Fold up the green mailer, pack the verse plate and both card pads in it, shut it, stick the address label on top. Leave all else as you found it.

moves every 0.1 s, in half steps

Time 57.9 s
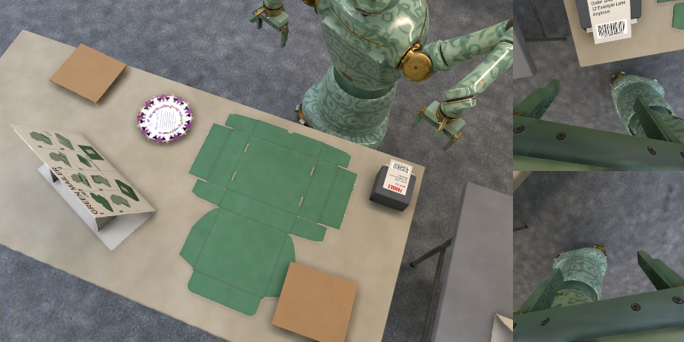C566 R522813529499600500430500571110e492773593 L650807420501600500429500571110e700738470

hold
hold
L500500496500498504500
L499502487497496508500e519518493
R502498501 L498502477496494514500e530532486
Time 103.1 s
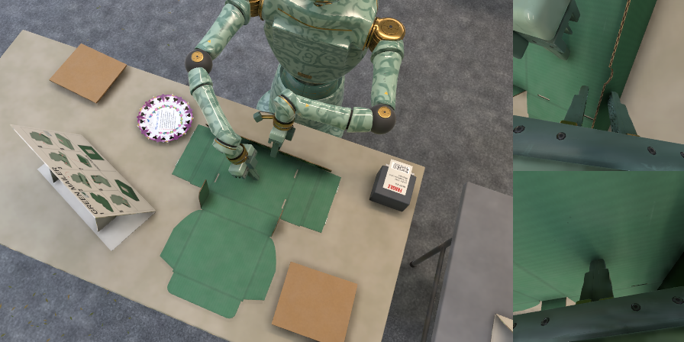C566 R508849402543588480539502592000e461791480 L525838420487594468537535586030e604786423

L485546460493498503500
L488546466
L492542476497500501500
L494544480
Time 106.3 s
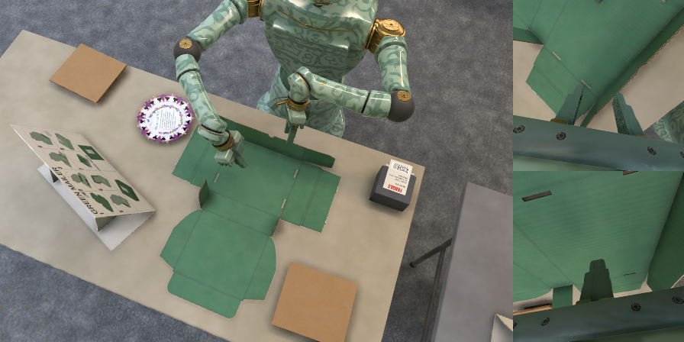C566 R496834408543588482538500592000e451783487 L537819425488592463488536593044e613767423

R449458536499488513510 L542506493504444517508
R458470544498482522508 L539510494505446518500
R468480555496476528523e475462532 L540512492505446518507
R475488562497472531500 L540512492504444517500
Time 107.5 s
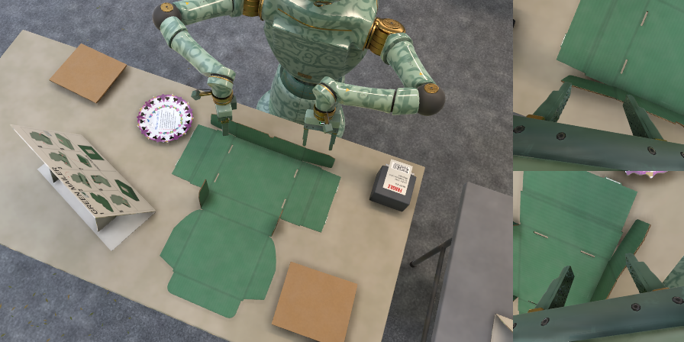C566 R479826444494598483479516597077e436768509 L562826420497592462401504516077e633762426

R483506565497472531500 L539512494504446517500
R484506556498474529500 L535510496505450515500
R485506547498478525500 L531508496504458512500
R488504535498484518500 L523504498502470508500
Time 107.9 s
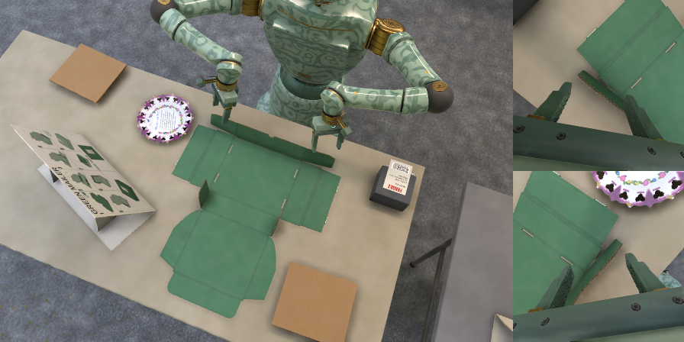C566 R475827455478595477459512590077e433767515 L570829419500593464402493480077e639762428

R491504522500490512500 L513502499501482506500
L506500499501492503500
hold
L502500501500500500500
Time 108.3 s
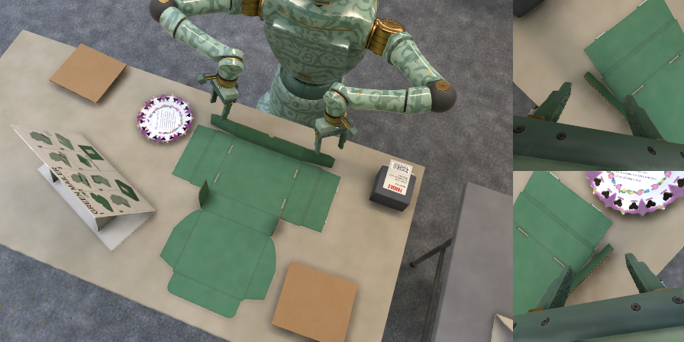C566 R474828458474594476454510588077e433767517 L571829419501594465405490472077e641762428

hold
R501504503 L500504500
R500530500497500501500 L499532497
R498558496497498501469 L500558493497498501469
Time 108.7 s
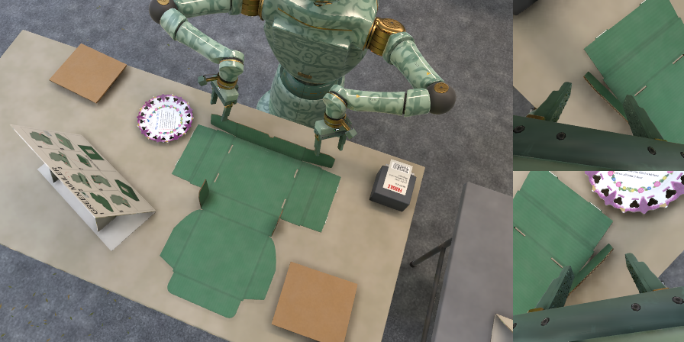C566 R474832458474593475454511588077e433769516 L571834418501594465405490472077e641764428

R496562495 L499560490
R496544491498500499460 L495542490499500502462
R496518481497500501486 L489518484
R495506466500500500483 L481508474502500501486
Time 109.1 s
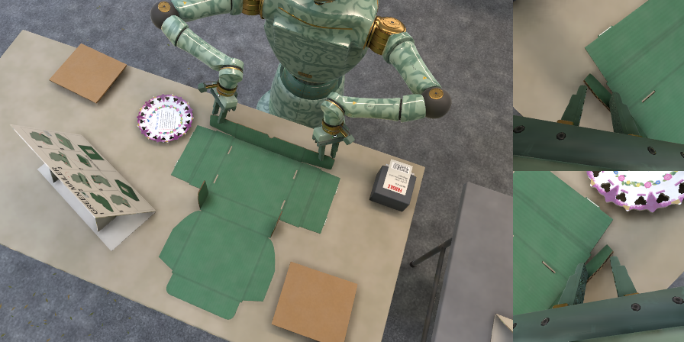C566 R472839456472593475454511588023e433774514 L571840415501593463405490471024e639769426

R496500455 L471502463
R493490458498498499488 L474492467499502502488
R494486465 L478484472
R494488465498500499500 L478486472
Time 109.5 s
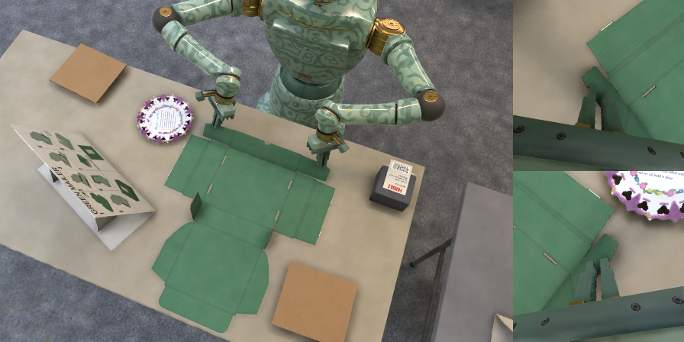C566 R471838448473593475454511588008e434774510 L566839409500593463405489472009e635769425

R499492464 L476490475
R507492467500500500492 L473492483500500500491
R511492471 L473492487
R511492471500496500500 L471492489500504500500
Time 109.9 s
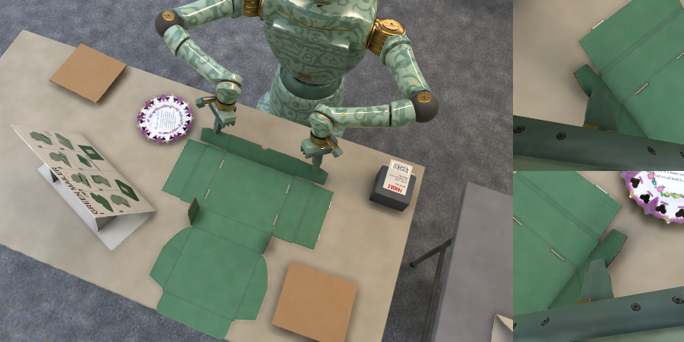C566 R472836441473593475454510588000e437773505 L560837405501593464405490472000e630769424

R516494470501476503500 L468492491499524497500
R521494471500454507500 L464492494496544495500
R525492471502444508500 L463494498495556492500
R529494473502442508500 L463496503495558492500
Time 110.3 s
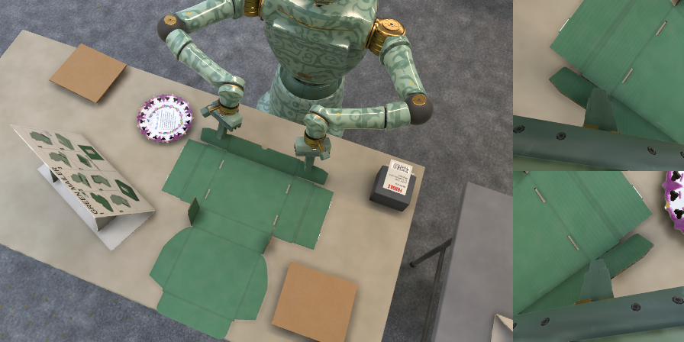C566 R477835433478593469428506569000e439775502 L552836403493593463400494504000e627771423

R531496477502442508500 L464494505495558492500
R532496480501442510500 L463496510495558492500
R534498484504442509500 L463498514494558491500
R537498486504442509500 L465500518495558492500
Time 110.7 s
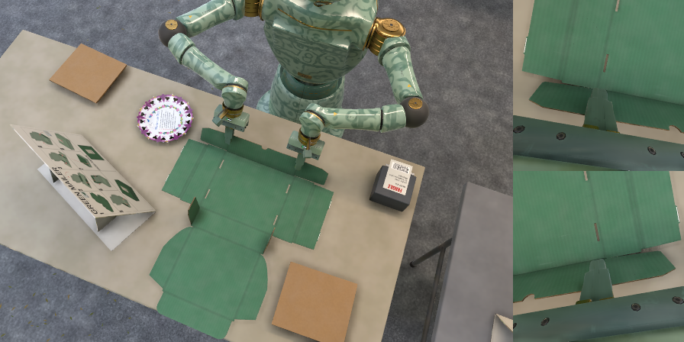C566 R484835429486592464405499533000e440778500 L544836405484592465411502545000e625774423

R540500490502442508500 L466500521495558492500
R539500494502442508500 L469500523495558492500
R539502501502442508500 L473502528495558492500
R540504504504442509500 L475504532495558492500
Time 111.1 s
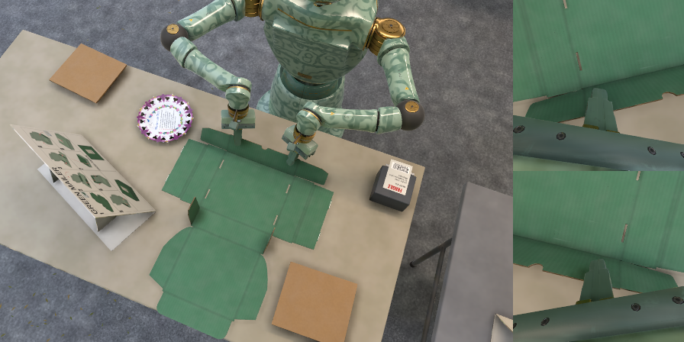C566 R492835428496593463401492490000e441781498 L537836410476593471438508578000e623777422

R540506508504442509500 L479506534495558492500
R537506512502442508500 L483504534495558492500
R535506515502442508500 L486506536495558492500
R533506519504444509500 L490506539495558492500
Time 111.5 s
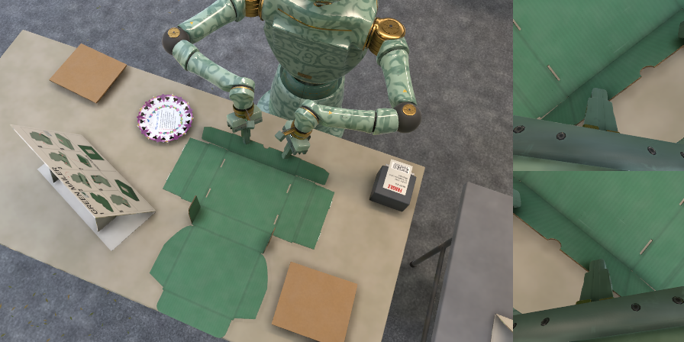C566 R499837431505594466414486450000e442783497 L534838417472594480476514596000e621781422

R533508523504444509500 L494508539495556492500
R531508526504442509500 L497510538496558491500
R527508529504442509500 L502510539496558491500
R522508526503450507500 L504508535495550492500
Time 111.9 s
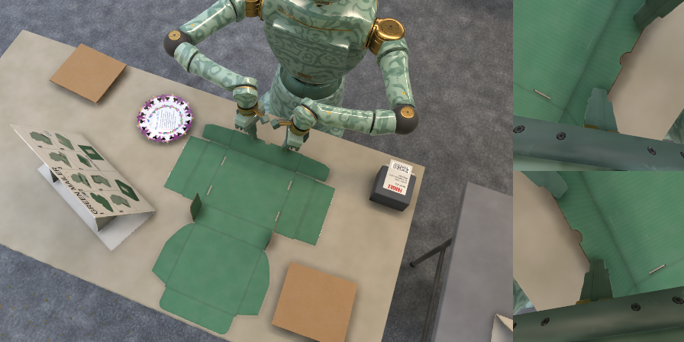C566 R505838435511595471439484422000e443786496 L533840424472595488513516598000e621783422

R506502509502486501500 L502502511498514499500
R489494488498526496500 L499494483502472504500
R480490476497548493500 L497490467505452508500
R477490473496554491500 L498490466505448508500
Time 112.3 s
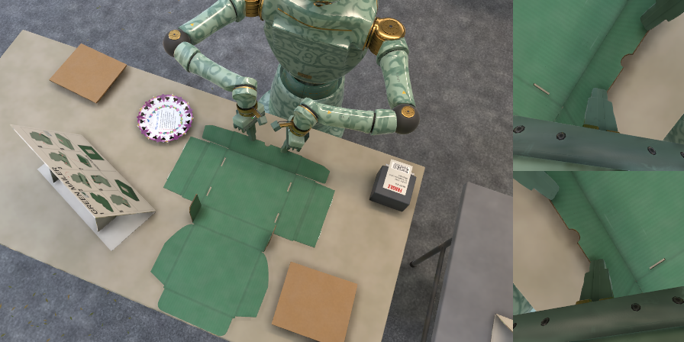C566 R503838433509595469429485431000e443785496 L533839422471595485500515599000e621783422

R474490477496552491500 L502492466505448508500
R471492482498552492500 L507492467503448507500
R469492485497552493500 L510492466503448507500
R468492487497552493500 L513494468502448508500
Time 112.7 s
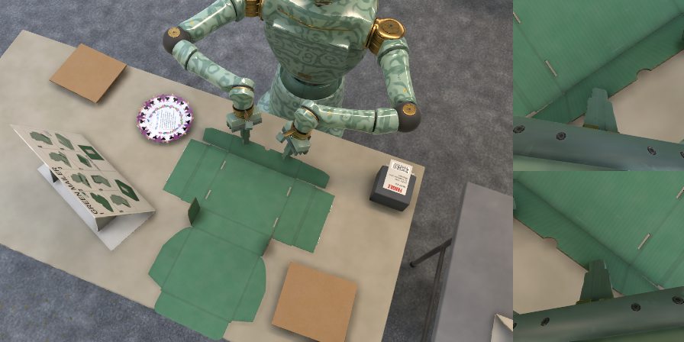C566 R497836429502593464408488463000e442783497 L534837415473594477462512592000e621780422

R468492491495550492500 L516494470502448508500
R467494493495550492500 L518494471505448508500
R466494498498550492500 L520494472505450508500
R467494500498550492530 L522494476503450507530
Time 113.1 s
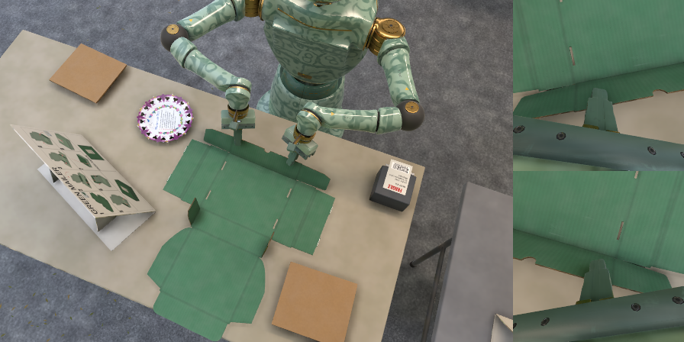C566 R490835428494593463400494500000e441781498 L538836409477593470430506571000e623778422

R467496503497550493500 L526494478503452507500
R471498505497544493500 L525496483503456507500
R482498505498528496500 L515498491502472504500
R493498503
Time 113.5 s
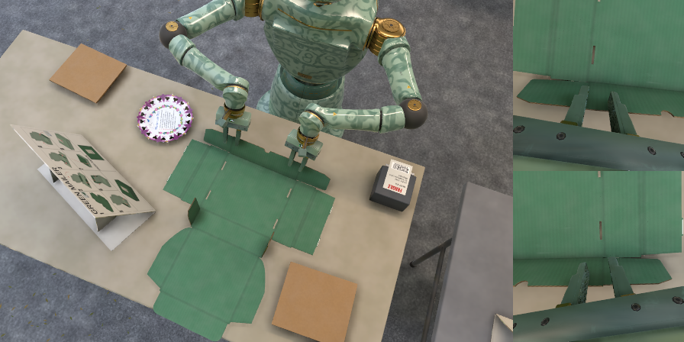C566 R485835429488592463403498525030e440779499 L542836406482592466414502552030e624776422

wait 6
L501498503
hold
hold
L502498501
hold
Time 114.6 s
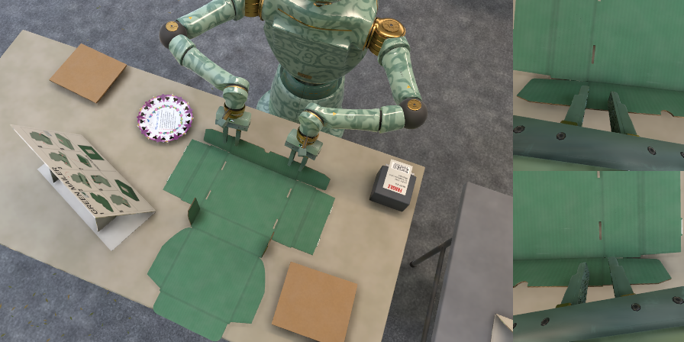C566 R485835429488592463403498526030e440779499 L542836406482592466414502551030e624775422

R499498502500500500505 L502498501500498500505
R496494502501506498500 L503494499499494502500
R492488505499512497511 L506488499501490503511
R490478508499518497500 L510476499501484503500
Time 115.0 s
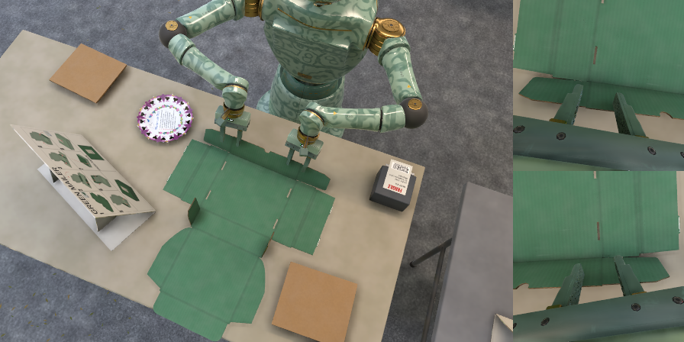C566 R484834429487592464405499530046e440778500 L543834405483592465412502548046e624775423

R490466512499520497504 L512462503501480503504
R496454514501514498500 L512452507501486503500
R500450514 L507450511
R504464509 L504466509
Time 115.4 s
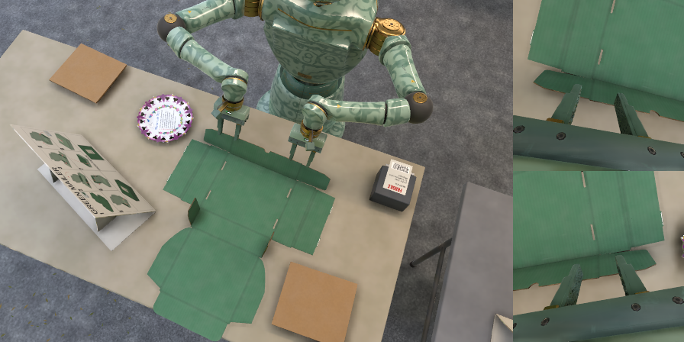C566 R483826431485592465408500539050e440772501 L545827406484592464408500539050e626768424

hold
hold
hold
hold
hold
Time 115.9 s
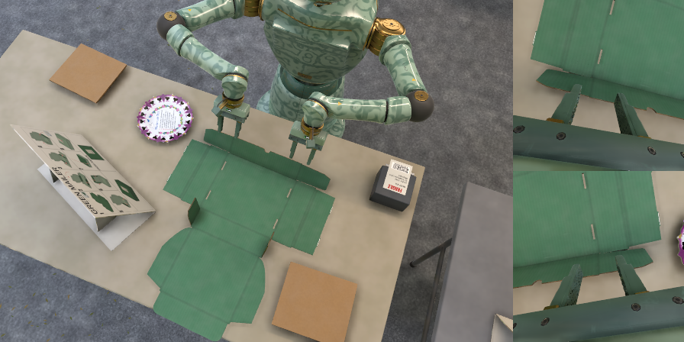C566 R483823432485593465408500539050e440771501 L545824407485592464408500539050e626767424

B502499499
B505499496
B508498493
B510497491
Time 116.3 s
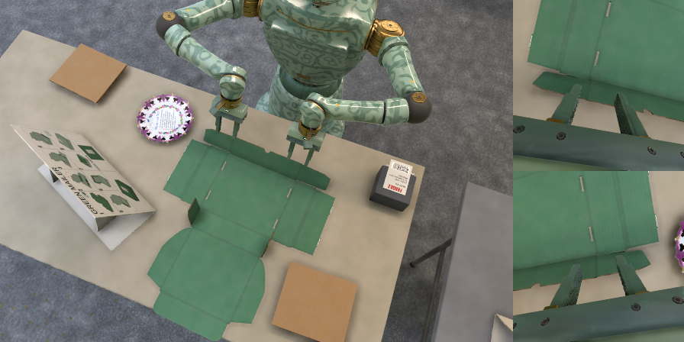C566 R481823432485593465408500540050e438771501 L543824406484592464408500540050e623767422

B513496489
B515496487
B517495486
B518495485
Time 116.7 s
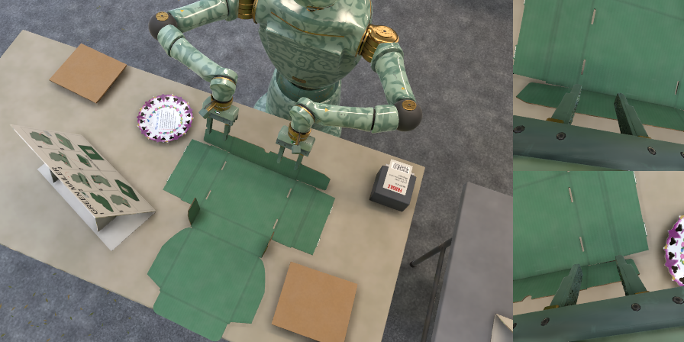C566 R474823430484593466410500543050e432771501 L535824403483592465410500543050e615767415

B518495484
B518495484
B517495486
B515495488
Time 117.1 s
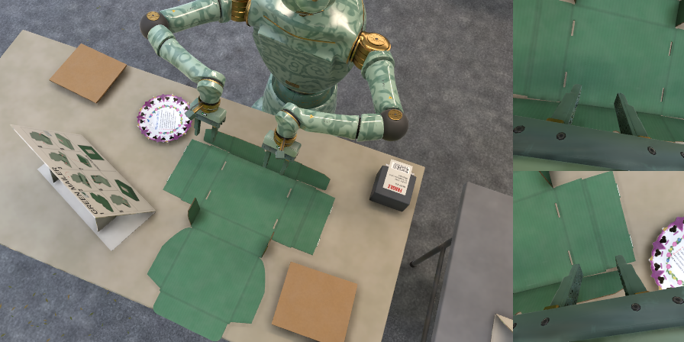C566 R462823428482593467412500547050e425771501 L522824398481592466412500547050e604767407

L502498501 B513496489
B510497491
B507498494
hold
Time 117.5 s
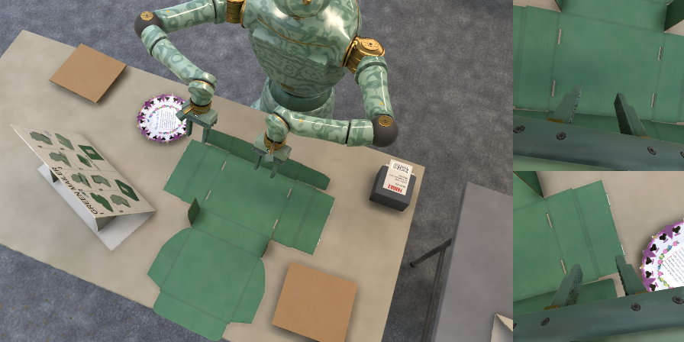C566 R456824428481593467413500550050e421771502 L515824395481592466413500550050e597767403

hold
hold
hold
hold
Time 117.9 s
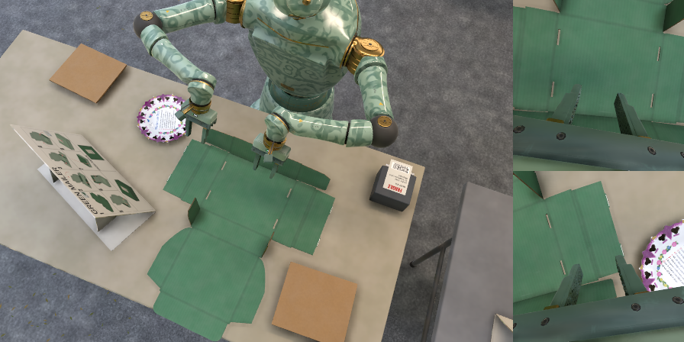C566 R456823428481593467413500550050e421771502 L515824395481592466413500550050e597767403

R509500501502494501500 L498502499503494502500
R518500502502486504500 L497504498508486503500
R532500499505474508500 L493508496517474503500
R542500498508462510506 L490512494522464507492
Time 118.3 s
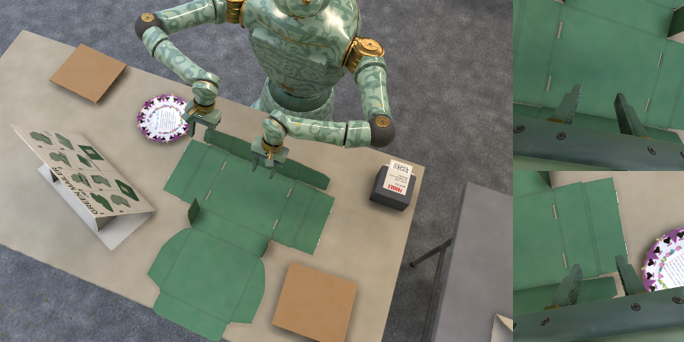C566 R461824427482593467407495537050e422771500 L513826395483594472407494537049e595768403

R549502498508456510500 L488516493526458507500
R553502498508456510509 L486516491528456508491
R555502499510454511500 L485514493530456509500
R555502499509454513507 L486514491528456508491
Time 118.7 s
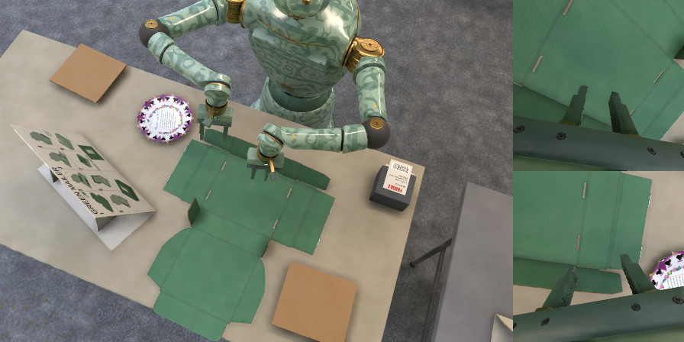C566 R472824427486594469401486504071e426771493 L511829393484598486401484503024e592769402

R552502500509454513500 L485514490527456510500
R552502500510454511507 L484514492527456510491
R553502498510454511500 L484514492528456508500
R553504498510454511507 L485514490528454508493
